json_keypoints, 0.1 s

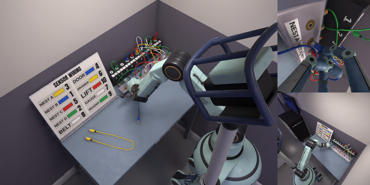R 613 14 74, 74 -44 -51, 43 -28 86, 13, tips 0 29 103, 7 2 142, -7 2 141. Base. Camera -89 673 1240, 41 -43 -80, -72 -70 0
{"arm": {"points": [524.4, 66.5, 135.1, 605.8, 18.3, 59.5, 619.9, 9.2, 87.7], "thumb": [0.0, 28.6, 102.7], "index": [6.7, 1.8, 141.8], "middle": [-7.4, 1.7, 141.2]}, "base": [0.0, 0.0, 0.000]}

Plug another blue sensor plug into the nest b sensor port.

{"arm": {"points": [523.9, 67.1, 127.5, 605.2, 19.0, 51.7, 619.2, 9.9, 79.4], "thumb": [0.0, 28.5, 102.8], "index": [-7.1, -1.8, 133.2], "middle": [6.3, -2.5, 133.0]}}
